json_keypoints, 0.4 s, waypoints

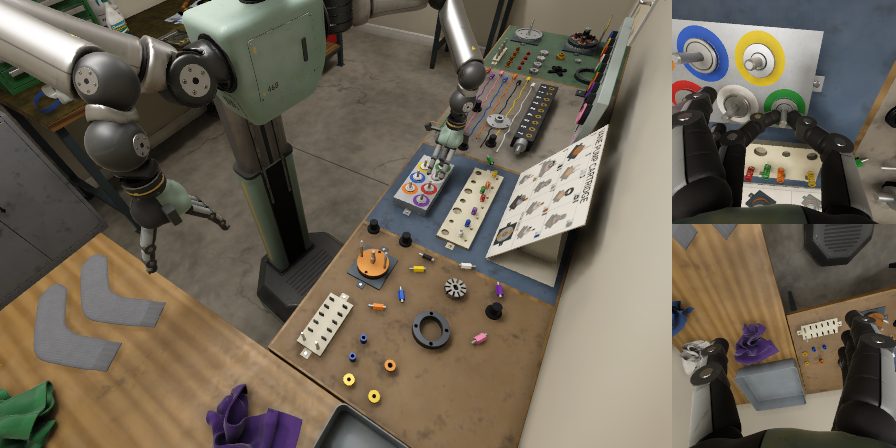R 325 -455 1268, 0 0 -100, 0 100 0, 126, tips 0 -75 145, 23 74 147, 0 74 147, -23 74 147. L 431 393 949, -2 -6 -100, -17 98 -5, 5, tips 0 12 145, 23 -79 144, 0 -11 147, -23 -77 145. Base. Camera 822 -515 1789, -46 42 -78, 73 68 -6
{"right": {"points": [325.1, -455.2, 1387.5, 324.8, -528.1, 1267.4, 324.9, -382.0, 1267.6], "thumb": [0.0, -75.3, 145.1], "index": [23.0, 73.6, 146.7], "middle": [0.0, 73.6, 146.7], "ring": [-23.0, 73.6, 146.7]}, "left": {"points": [433.1, 399.6, 1069.0, 428.7, 404.9, 948.5, 432.9, 380.4, 949.8], "thumb": [0.0, 12.0, 144.8], "index": [23.0, -78.6, 144.4], "middle": [0.0, -10.6, 146.7], "ring": [-23.0, -77.5, 145.0]}, "base": [0.0, 0.0, 0.000]}

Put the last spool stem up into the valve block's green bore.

{"right": {"points": [324.7, -455.3, 1387.5, 324.5, -528.2, 1267.4, 324.6, -382.1, 1267.6]}, "left": {"points": [432.3, 399.1, 1067.8, 427.8, 405.8, 947.3, 432.6, 378.2, 948.8], "thumb": [0.0, 14.0, 144.9], "index": [23.0, -78.2, 144.5], "middle": [0.0, -12.7, 146.8], "ring": [-23.0, -77.1, 145.1]}, "base": [0.0, 0.2, 0.000]}
